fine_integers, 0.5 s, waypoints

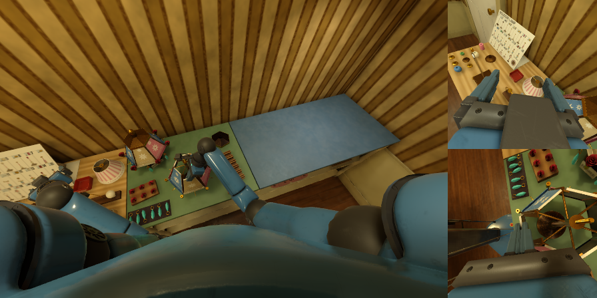R 381 146 243, -23 46 -86, 96 25 -13, 3. L 349 648 387, 47 76 -46, 85 -52 1, 94. Base. Camera 99 -4 934, 54 -3 -84, -6 -100 0
38118,14620,24344,-16409,-20588,-3009,287,34866,64795,38652,-20214,-11408,-12446,9400,0,0,0

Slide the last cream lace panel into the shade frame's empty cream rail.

38131,14632,24316,-16410,-20583,-2993,1471,34894,64796,38656,-20215,-11407,-12443,9400,-14,13,2
